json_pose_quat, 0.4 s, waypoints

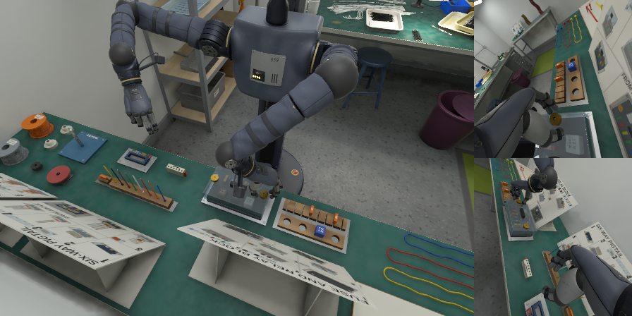R 453 -291 211, 0 0 -100, 74 68 1, 36, tips 15 21 124, 23 72 125, 7 73 126, -10 40 66, -21 39 59. L 502 126 92, 0 0 -100, 44 -90 0, 35, tips 15 -22 125, 24 -71 126, 6 -71 125, -10 -41 66, -21 -39 59. Base. Camera 905 204 796, -57 -24 -79, -37 93 -2
{"right": {"position": [0.453, -0.291, 0.211], "rotation": [0.001, 0.402, 0.916, 0.003], "gripper": 0.036, "thumb": [0.015, 0.021, 0.124], "index": [0.023, 0.072, 0.125], "middle": [0.007, 0.073, 0.126], "ring": [-0.010, 0.040, 0.066], "little": [-0.021, 0.039, 0.059]}, "left": {"position": [0.502, 0.126, 0.092], "rotation": [0.000, -0.974, -0.225, 0.001], "gripper": 0.035, "thumb": [0.015, -0.022, 0.125], "index": [0.024, -0.071, 0.126], "middle": [0.006, -0.071, 0.125], "ring": [-0.010, -0.041, 0.066], "little": [-0.021, -0.039, 0.059]}, "base": [0.000, 0.000, 0.000]}

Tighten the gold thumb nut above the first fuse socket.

{"right": {"position": [0.453, -0.290, 0.211], "index": [0.024, 0.073, 0.125], "ring": [-0.010, 0.041, 0.066]}, "left": {"position": [0.500, 0.126, 0.091], "rotation": [0.001, -0.975, -0.223, 0.003], "gripper": 0.024, "thumb": [0.015, -0.030, 0.125], "index": [0.024, -0.066, 0.126], "middle": [0.006, -0.064, 0.125], "ring": [-0.010, -0.041, 0.065], "little": [-0.022, -0.040, 0.058]}}
